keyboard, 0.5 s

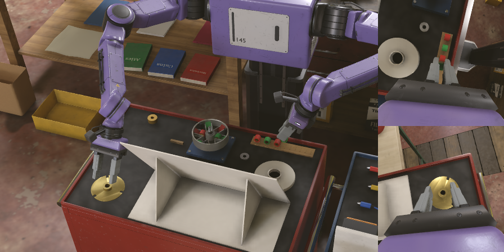R -355 1348 1233, -23 83 -51, -91 0 41, 45. L 178 1339 1360, -44 89 14, 32 1 95, 15. Base. Camera 1403, -6 69 73, 100 8 0

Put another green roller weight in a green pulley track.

L> a84 r50 w2 k1 q20 j2 x6
